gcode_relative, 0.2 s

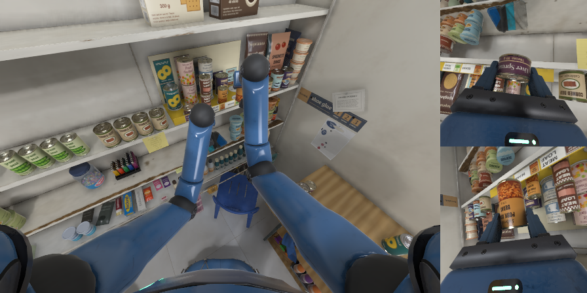R 726 -90 587, 79 0 -61, 0 100 0, 52. L 643 86 450, 68 12 -72, -19 98 -1, 64. Base. Head 0 49. Camera 110 5 903, 66 0 -75, 0 -100 0

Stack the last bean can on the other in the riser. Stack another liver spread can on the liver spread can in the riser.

T1 G91 G1 X1.2 Y1.3 Z0.0 A0.0 B0.0 C0.0 S42.9
T2 G91 G1 X1.0 Y0.8 Z0.7 A0.0 B0.0 C0.0 S54.6
M100 (base) 0.0 -0.5 -0.1
